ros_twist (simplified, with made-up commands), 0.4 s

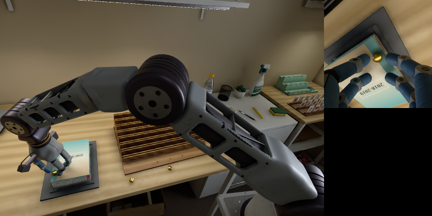R 939 -286 876, -6 -11 -99, 92 -38 -1, 23, tips 18 -19 146, 18 20 146, -18 19 146, -18 -19 147. Base. Camera 693 164 1458, -19 -79 -58, -98 16 10

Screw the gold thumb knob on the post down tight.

twist: {linear: {x: 0.034, y: 0.003, z: -0.002}, angular: {x: 0.02, y: 0.01, z: 2.13}}
gripper: {position: 0.023}
thumb: {thumb_x: 0.000, thumb_y: 0.000, thumb_z: 0.000}
index: {index_x: 0.000, index_y: 0.000, index_z: 0.000}
middle: {middle_x: 0.000, middle_y: 0.000, middle_z: 0.000}
ring: {ring_x: 0.000, ring_y: 0.000, ring_z: 0.000}
cmd_vel: {linear: {x: 0.000, y: 0.000}, angular: {z: 0.000}}
